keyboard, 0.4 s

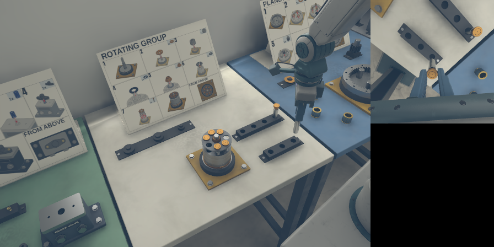R 281 610 640, 1 100 -1, 27 0 96, 20. Camera 746, -7 69 72, 100 10 0

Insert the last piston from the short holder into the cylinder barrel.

> a46 r68 s11 x20
